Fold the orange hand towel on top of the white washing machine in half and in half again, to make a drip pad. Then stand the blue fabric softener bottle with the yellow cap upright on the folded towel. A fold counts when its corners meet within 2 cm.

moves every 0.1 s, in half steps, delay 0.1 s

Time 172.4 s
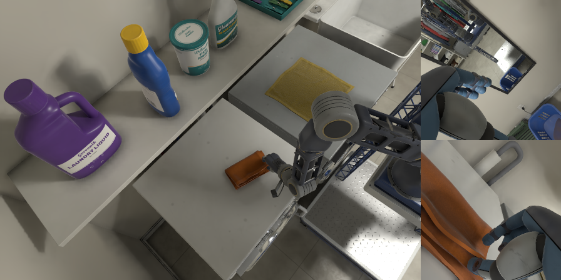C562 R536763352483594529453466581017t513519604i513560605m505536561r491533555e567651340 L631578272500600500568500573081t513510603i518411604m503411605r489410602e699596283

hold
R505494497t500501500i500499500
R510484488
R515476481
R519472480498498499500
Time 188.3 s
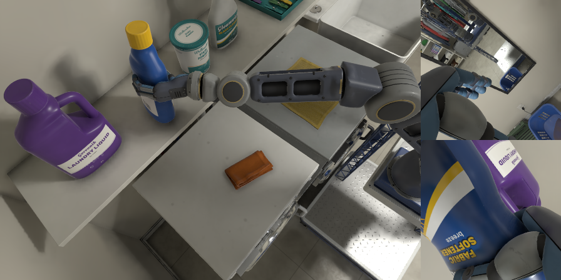C562 R455622357431500573427499431055t518504606i514571605m503571605r489570602e588619334 L631578272500600500568500573081t513510603i518411604m503411605r489410602e699596283

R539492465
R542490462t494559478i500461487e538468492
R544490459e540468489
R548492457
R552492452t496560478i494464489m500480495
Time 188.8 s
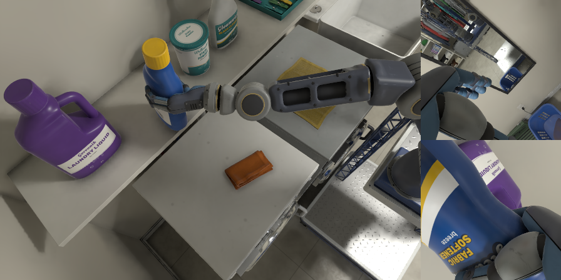C562 R465622347432500573427499432055t514503606i524569605m504571605r490571602e599611330 L631578272500600500568500573081t513510603i518411604m503411605r489410602e699596283

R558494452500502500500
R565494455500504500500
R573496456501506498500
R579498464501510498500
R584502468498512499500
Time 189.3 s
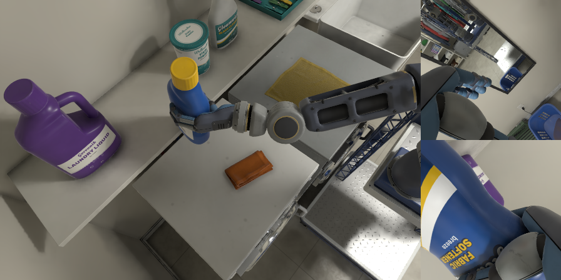C562 R482622334434499575425500434055t512503605i520570605m504571605r489571602e614602323 L631578272500600500568500573081t513510603i518411604m503411605r489410602e699596283

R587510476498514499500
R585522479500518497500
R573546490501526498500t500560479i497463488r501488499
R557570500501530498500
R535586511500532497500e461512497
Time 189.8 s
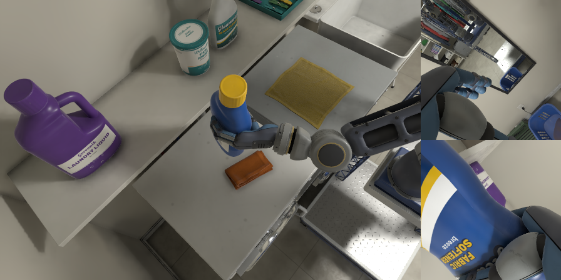C562 R504630329449500586414501449055t512503605i519570605m504571605r489571602e624599318 L632578272500600500568500573081t513510603i518411604m503411605r489410602e699596283

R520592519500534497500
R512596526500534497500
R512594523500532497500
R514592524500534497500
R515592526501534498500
